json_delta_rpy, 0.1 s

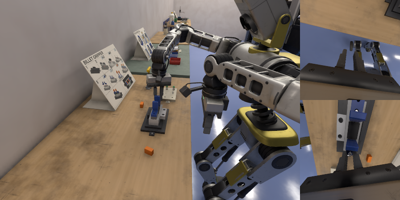R 438 -83 93, 0 0 -100, 98 20 0, 17. L 289 229 152, 0 0 -100, -17 -99 0, 21. Base. Camera 466 697 507, 1 -88 -48, -100 -2 0

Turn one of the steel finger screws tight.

{"right": {"position": {"x": 0.1, "y": 0.5, "z": 0.3}, "rotation": {"roll": 0.0, "pitch": 0.0, "yaw": 10.8}}}
